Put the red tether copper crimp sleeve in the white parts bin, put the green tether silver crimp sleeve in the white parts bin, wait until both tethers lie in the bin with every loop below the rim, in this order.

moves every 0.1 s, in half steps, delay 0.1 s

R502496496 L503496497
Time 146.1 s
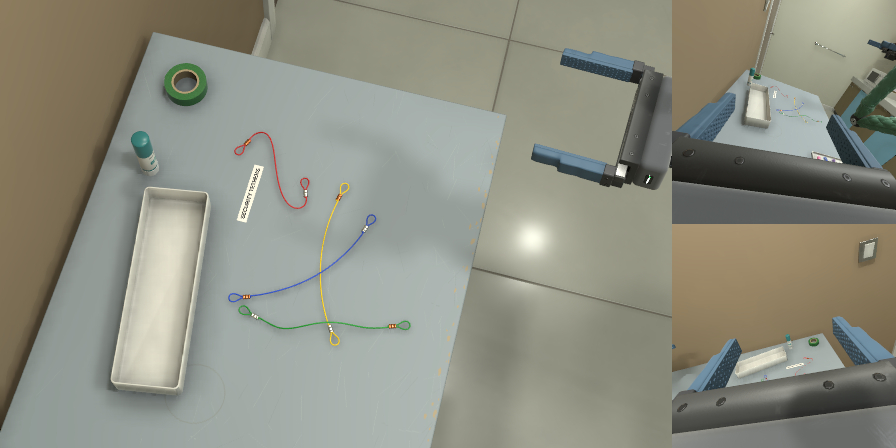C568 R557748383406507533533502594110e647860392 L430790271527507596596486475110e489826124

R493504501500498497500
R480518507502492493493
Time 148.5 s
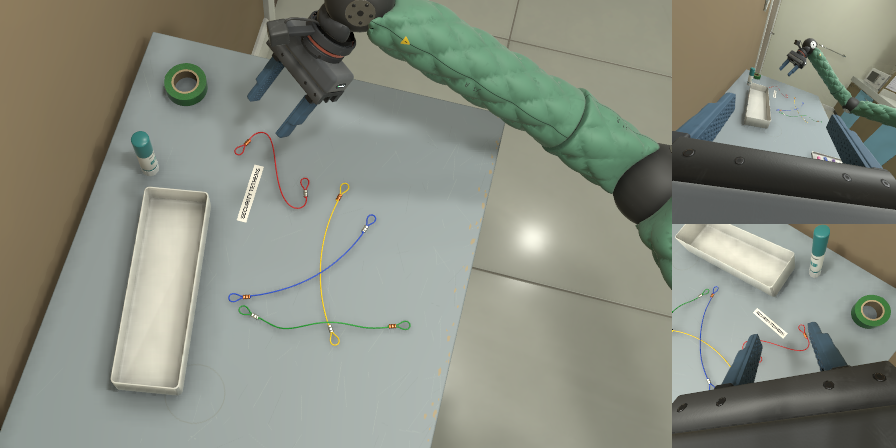C568 R476827419450577461437498577056e613837399 L430790272527507596596486475110e489826123

R468566515503492492500
R474570512503492495500
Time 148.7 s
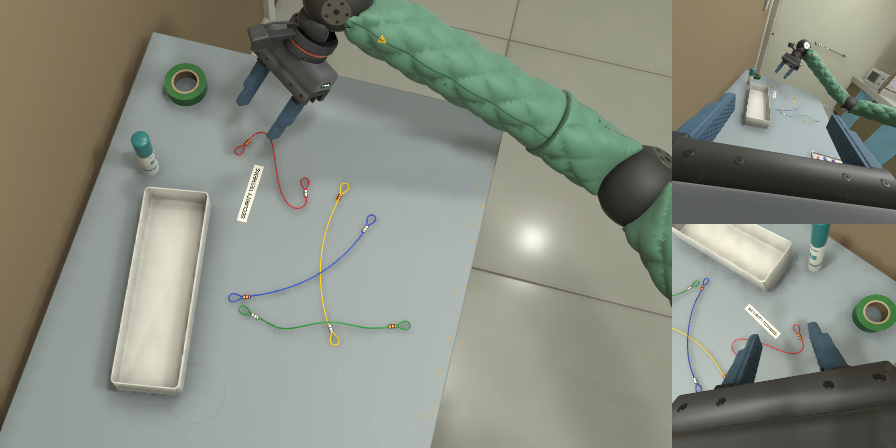C568 R474832421452578460435499576056e608837398 L430790271527507596596486475110e489826123

R480560507503494495500
R488542505502496496500e464510483
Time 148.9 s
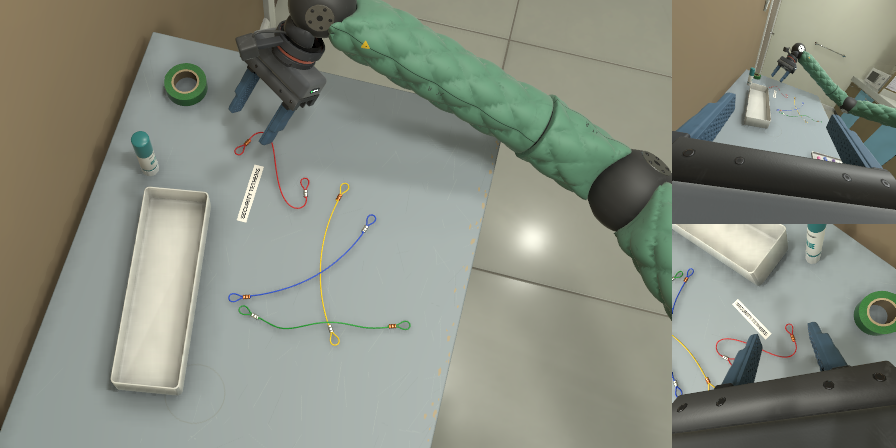C568 R471841422455580460433500574056e606838397 L430790272527507596596486475110e489826123

R496520501502498496500e471508485 L502496496
R500506497502498499500
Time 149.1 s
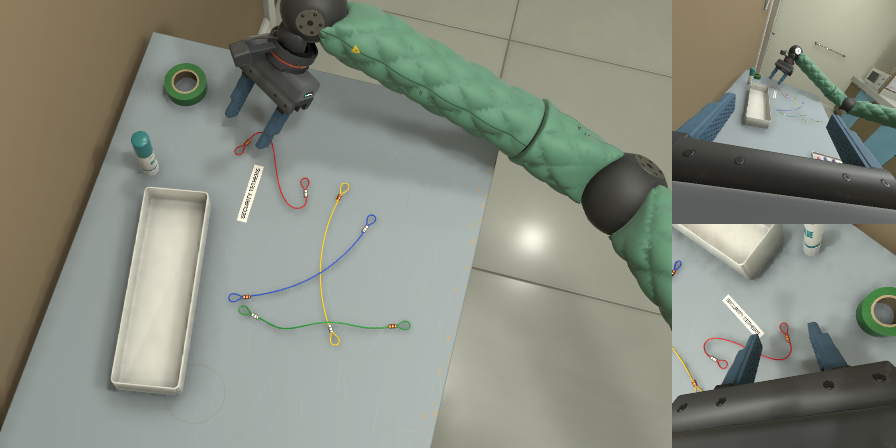C568 R470842422456580459432500573056e604839396 L430790272527507596596486475110e489826123

hold
hold
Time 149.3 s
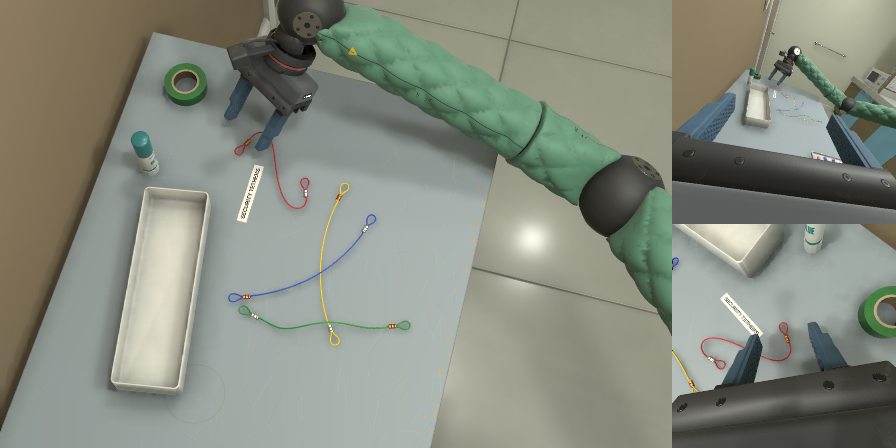C568 R470843422457580459432500573056e604839396 L430790271527507596596486475110e489826123

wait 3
R505492496
hold
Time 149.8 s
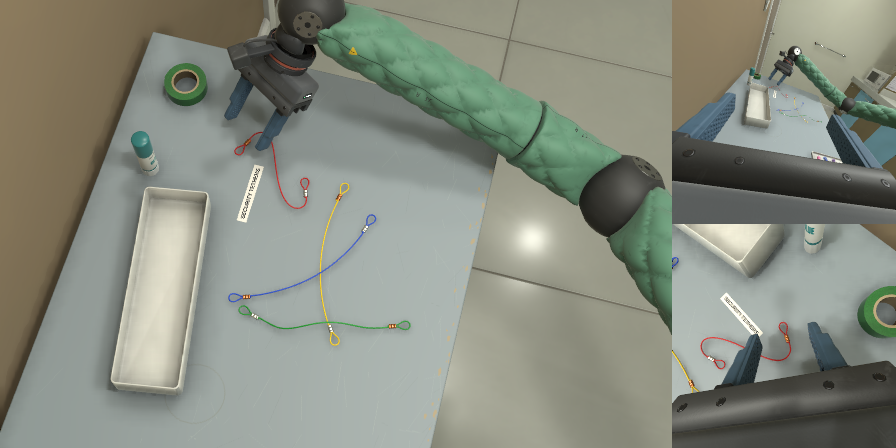C568 R470843422457580459432500573056e604839396 L430790271527507596596486475110e489826123

hold
hold
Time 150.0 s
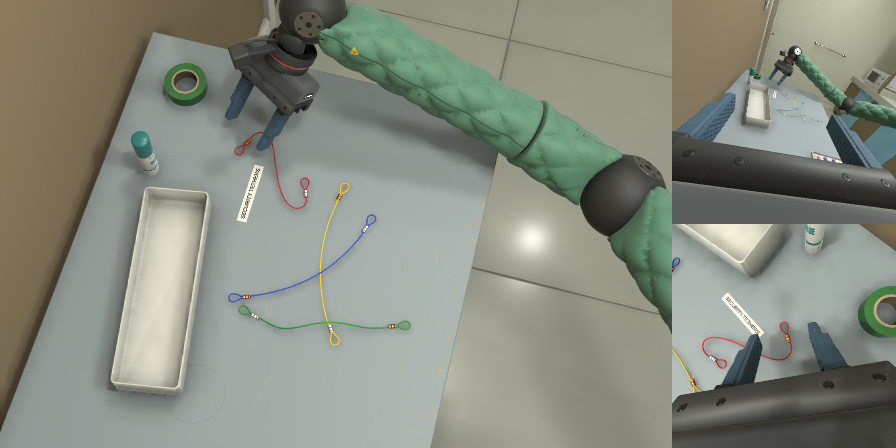C568 R471842422457580459432500573056e604839396 L430790271527507596596486475110e489826123

hold
Re491484505
Re503466516
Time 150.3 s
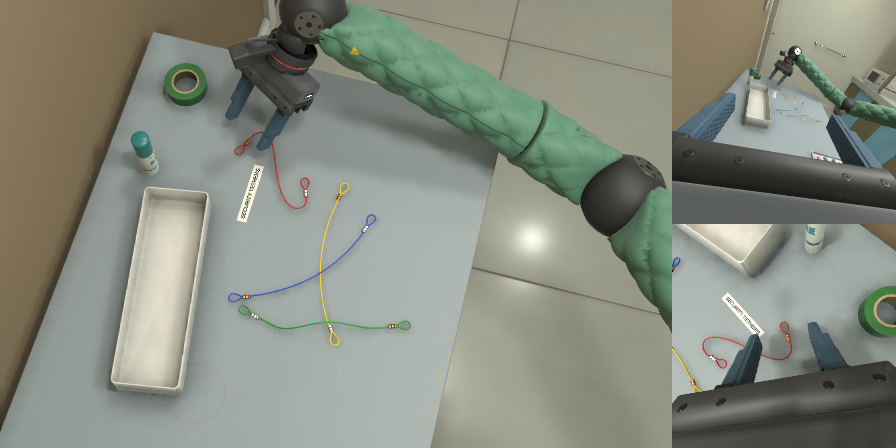C568 R470842422457580459432500573056e605838397 L430790271527507596596486475110e489826123

Re511454522
Re507454520
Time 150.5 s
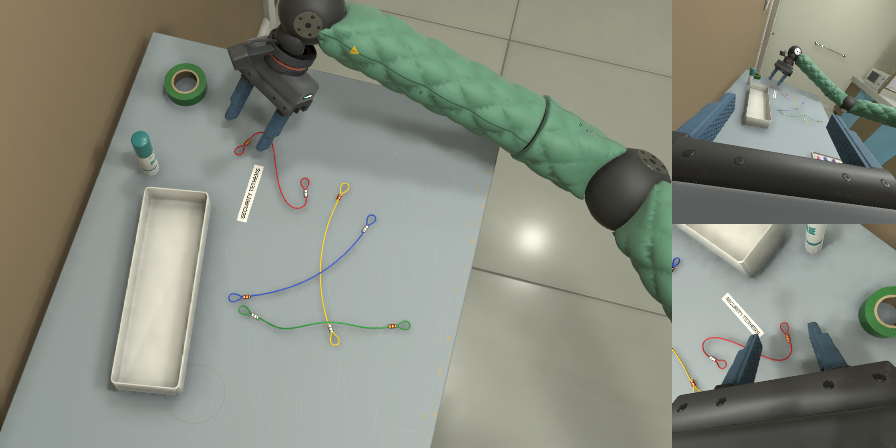C568 R470842422457581459432500573056e608833400 L430790272527507596596486475110e489826123

Re504454517
Re503454516
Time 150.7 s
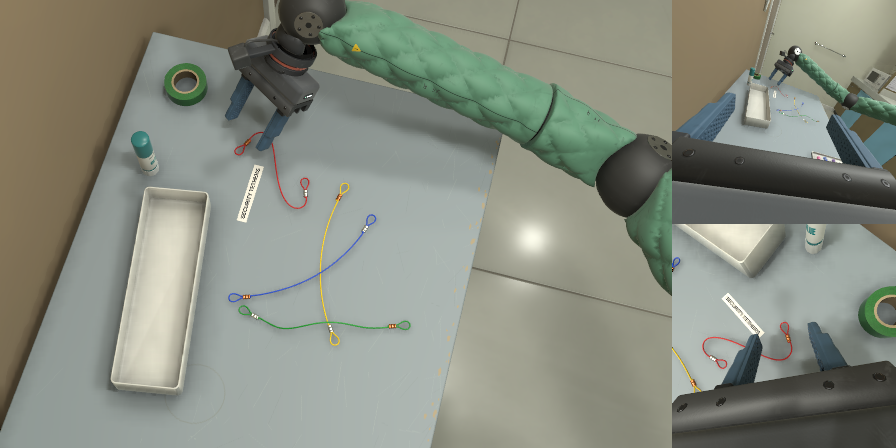C568 R470842422457581459432500573056e610828402 L430790271527507596596486475110e489826123

Re499456514
Re496462511
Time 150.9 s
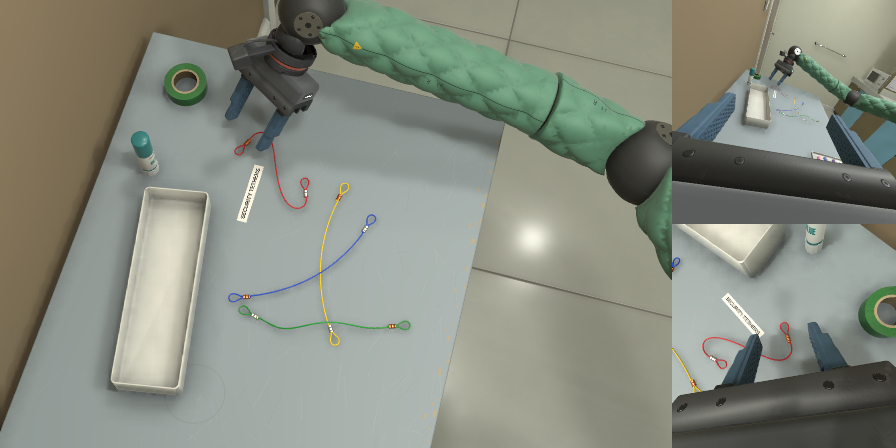C568 R470842422457581460432500573056e613823404 L430790271527507596596486475110e489826123

Re491474505
hold
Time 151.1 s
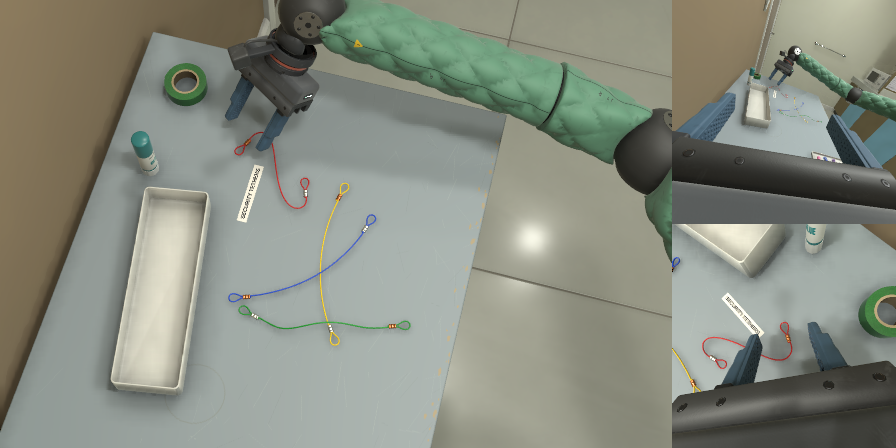C568 R470842422457581460432500573056e614819406 L430790271527507596596486475110e489826123

hold
hold
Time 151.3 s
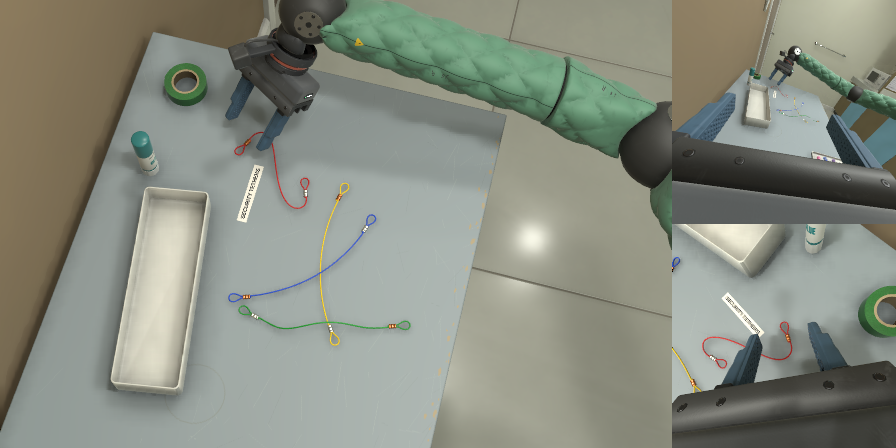C568 R471842422457580459432500573056e614819406 L430790271527507596596486475110e489826123

R500496497500500500464
R500500497
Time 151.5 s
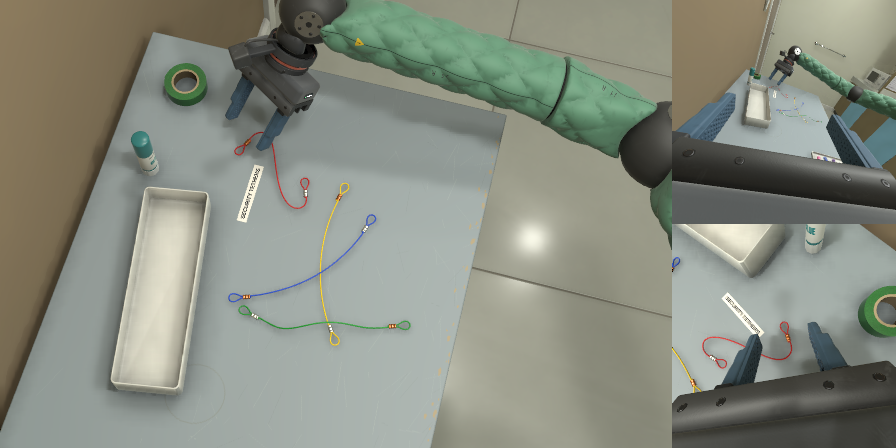C568 R470842422457580459432500573048e614819406 L430790272527507596596486475110e489826123

R499504496
R499508496
